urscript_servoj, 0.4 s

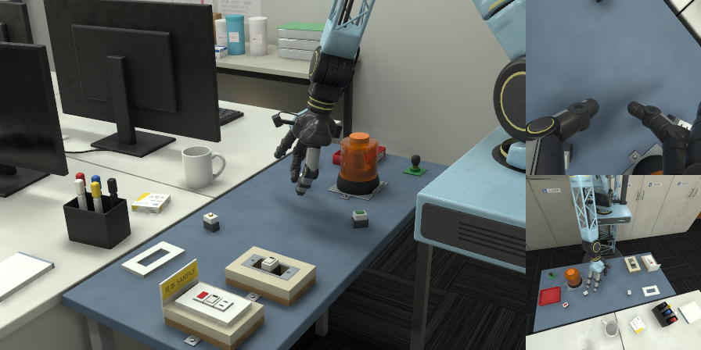R joints 26 36 12 126 32 11 -6, 607 -88 91, 20 18 -96, 73 -68 3, 40, tips 0 -33 176, 30 122 159, 0 31 178, -30 124 157. Torso joints 484. Camera -152 989 685, 57 -71 -40, -79 -61 -4
servoj([0.4539, 0.6370, 0.2120, 2.2051, 0.5660, 0.1928, -0.0992])
rq_move(188)
set_thumb([0.000, -0.033, 0.176])
set_index([0.030, 0.122, 0.159])
set_middle([0.000, 0.031, 0.178])
set_ring([-0.030, 0.124, 0.157])
set_torso([0.484])

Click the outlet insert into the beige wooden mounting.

servoj([0.3476, 0.6905, -0.0175, 2.0347, 0.6213, 0.2985, 0.0697])
rq_move(187)
set_index([0.030, 0.126, 0.155])
